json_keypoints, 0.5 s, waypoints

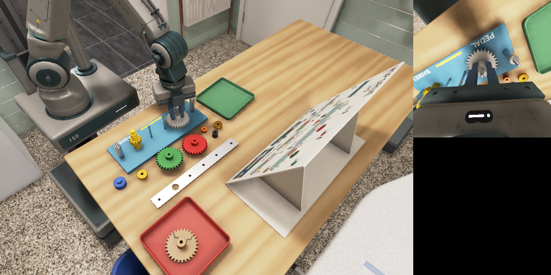R 452 174 42, -1 2 -100, 45 89 1, 19. Base. Camera 885 -177 617, -41 47 -78, 74 68 1
{"arm": {"points": [452.5, 172.3, 162.3, 443.0, 157.0, 42.1, 460.4, 191.5, 42.6]}, "base": [0.0, 0.0, 0.000]}

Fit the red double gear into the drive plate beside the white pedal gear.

{"arm": {"points": [461.1, 170.1, 162.0, 448.9, 149.0, 41.7, 472.2, 195.1, 42.3]}, "base": [-0.1, 0.0, 0.000]}
